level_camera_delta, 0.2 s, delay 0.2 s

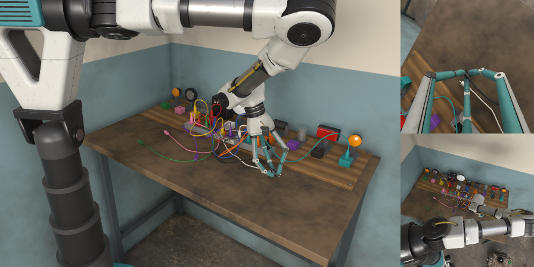R 232 569 834, 32 93 -16, -84 36 41, 10, tips 0 -13 198, 9 5 198, -10 5 199. Base. Camera 608, -1 46 89, 100 1 0

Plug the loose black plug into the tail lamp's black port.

R498483500500500500490t500511497i486492494m515492494 B500500500
